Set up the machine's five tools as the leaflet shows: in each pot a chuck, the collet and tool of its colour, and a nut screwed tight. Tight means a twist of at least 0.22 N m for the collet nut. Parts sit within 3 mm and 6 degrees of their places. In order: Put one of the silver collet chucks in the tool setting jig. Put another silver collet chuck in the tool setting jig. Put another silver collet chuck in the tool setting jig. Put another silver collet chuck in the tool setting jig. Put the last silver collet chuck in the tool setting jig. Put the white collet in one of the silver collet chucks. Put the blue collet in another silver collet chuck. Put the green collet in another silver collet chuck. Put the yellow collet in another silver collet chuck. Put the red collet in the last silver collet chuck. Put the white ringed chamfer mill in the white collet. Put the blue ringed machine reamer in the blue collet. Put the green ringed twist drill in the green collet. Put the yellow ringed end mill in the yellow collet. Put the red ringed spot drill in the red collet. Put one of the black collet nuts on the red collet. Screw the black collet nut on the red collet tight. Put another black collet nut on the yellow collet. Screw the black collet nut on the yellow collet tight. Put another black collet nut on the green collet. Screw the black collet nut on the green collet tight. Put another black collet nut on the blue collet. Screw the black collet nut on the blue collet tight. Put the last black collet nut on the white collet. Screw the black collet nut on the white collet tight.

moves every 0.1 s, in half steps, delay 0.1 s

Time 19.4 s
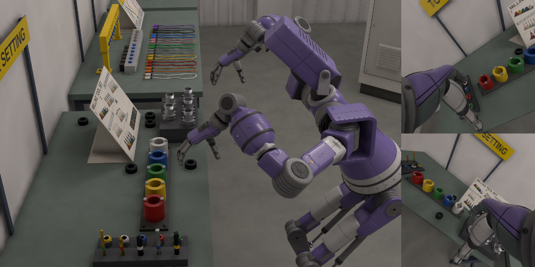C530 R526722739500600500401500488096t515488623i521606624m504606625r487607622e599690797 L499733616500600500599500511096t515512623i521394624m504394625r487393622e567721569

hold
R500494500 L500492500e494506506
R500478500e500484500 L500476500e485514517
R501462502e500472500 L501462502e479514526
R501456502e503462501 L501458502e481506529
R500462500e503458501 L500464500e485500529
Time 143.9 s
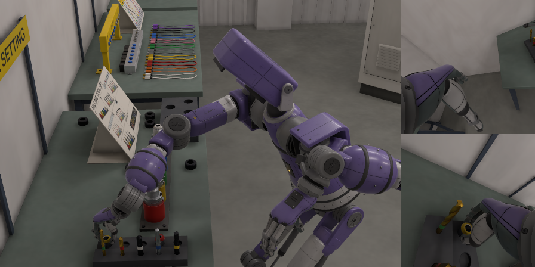C530 R423793585500600500411500545026t515527624i524568625m506567625r490541563e480722637 L554723507500600500582500557096t515512623i521394624m504394625r487393622e644698535

Rr500500497
hold
R500488500e498484501
R500468500t500508498r500501497
R504444507
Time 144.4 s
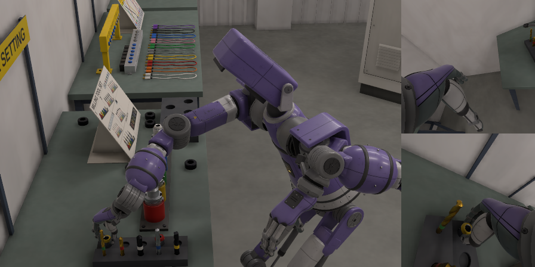C530 R422791585500600500411500545026t515527624i523568625m506567625r490541559e479719638 L554723507500600500582500557096t515512623i521394624m504394625r487393622e644698535

R508422516
R515414531t500509498i500495499m500495498r500501499
R525412546t501511498i500494499m500494498e475426568
R532422558t501512497r500501499e479430575
R537428569e481438586
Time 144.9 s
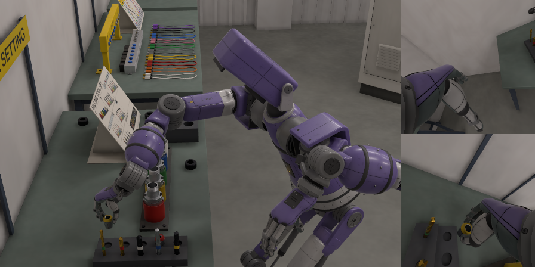C530 R427771593499600500411499545025t515527624i524567625m507567625r490542556e473701653 L554723507500600500582500557096t515512623i521394624m504394625r487393622e644698535

R542442573m499494498e490452587
R545446581e495454589
R546456582e502460592
R548458586e506466591
R549466587e510476593
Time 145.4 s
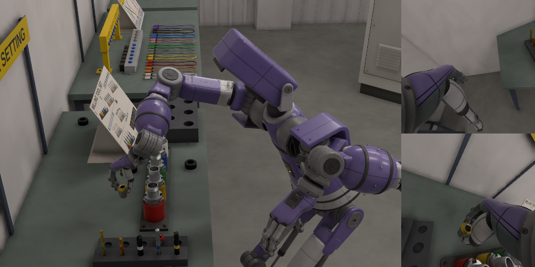C530 R438756613499600500411499545025t515527624i524568625m506567625r490543556e472690678 L554723507500600500582500557096t515512623i521394624m504394625r487393622e644698535

R549470587e515484593
R550478589e520488594
R551484591e525494594
R549494587e527502590
R545506581e528510580
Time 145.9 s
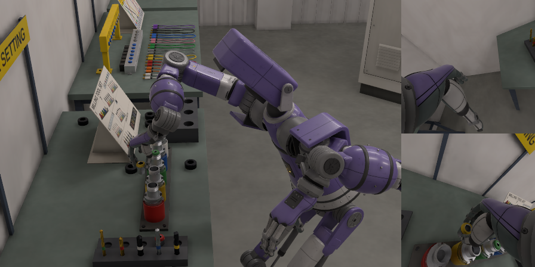C530 R451750637499600499411499545025t515527624i524568625m506567625r490543556e477688702 L554723507500600500582500557096t515512623i521394624m504394625r487393622e644698535

R533518562
R519526533
R508526512
hold
Ri499493498
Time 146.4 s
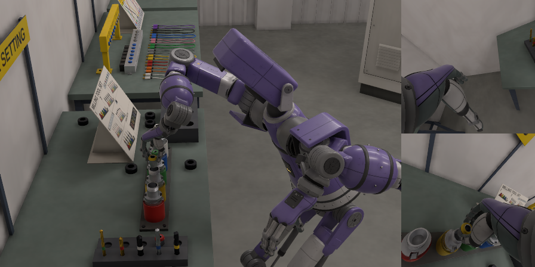C530 R457755648500600500411500546025t515527624i524568625m506567625r490543556e480691710 L554723507500600500582500557096t515512623i521394624m504394625r487393622e644698535

hold
hold
hold
R501502502496500500500
R503506505491500501500
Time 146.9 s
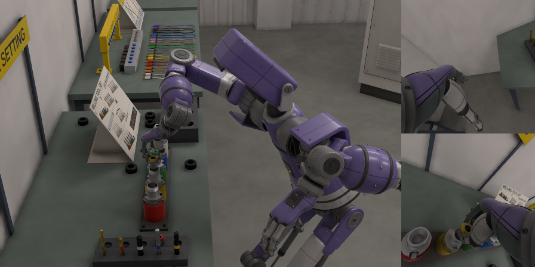C530 R457755648500600499411500546025t515527624i524567625m506566625r490543556e480692711 L554723507500600500582500557096t515512623i521394624m504394625r487393622e644698535

R503514505494500502500
R501524502
R500528500
R500524500
R500518500
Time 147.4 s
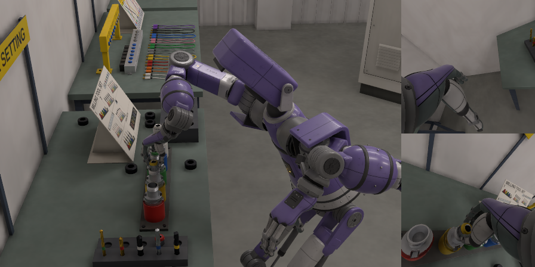C530 R458761648499600496411501545025t515527624i524567625m506566625r490543556e480695712 L554723507500600500582500557096t515512623i521394624m504394625r487393622e644698535

R500514500
R500508500
hold
hold
Rt500506499i499497500m500498500
Rt501500500i500499500m500499500
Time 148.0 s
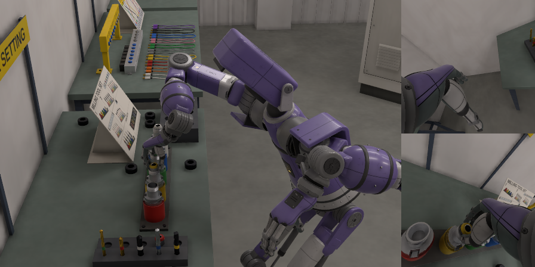C530 R457763648499600496411501545025t515527624i524567625m506566625r490543556e479696712 L554723507500600500582500557096t515512623i521394624m504394625r487393622e644698535

Rt500499500i500501500m500501500
Rt500499500i500502500m500502500
Rt500499500i500503500m500503500
Rt500498500i500503500m500504501
Rt500496500i500503500m500505501
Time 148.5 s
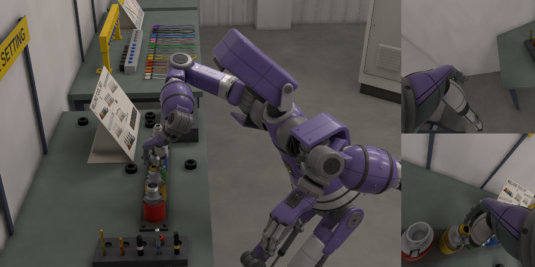C530 R458763648499600496411501545030t516524624i524570625m506568624r490543556e479696712 L554723507500600500582500557096t515512623i521394624m504394625r487393622e644698535

Rm500505501
Rm500505500r500500501
Rm500502500r500498505
Rr500499505
Ri500501500r500499505
